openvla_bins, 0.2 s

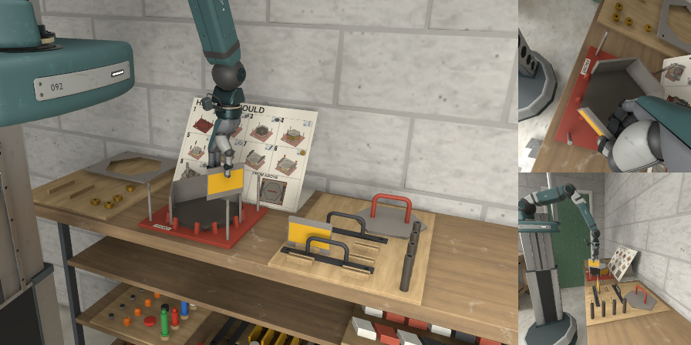R -65 4 1076, 38 92 -14, -55 34 76, 0, tips 20 60 114, 23 73 98, 5 75 104. Base. Camera 553, 3 -94 -35

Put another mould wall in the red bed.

128 140 132 128 128 128 0 128 128 128 128 128 128 128 128 128 128 128 128
